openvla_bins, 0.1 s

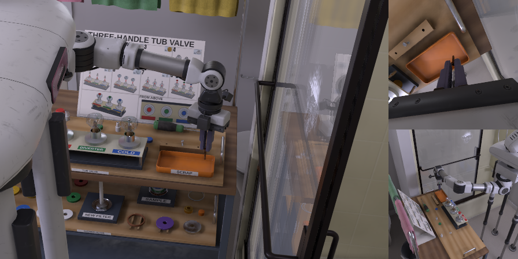R 33 47 1399, -7 85 52, 90 27 -33, 8. Base. Camera 1700, 7 -85 -52

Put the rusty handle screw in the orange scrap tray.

129 134 134 128 128 128 11 128 128 128
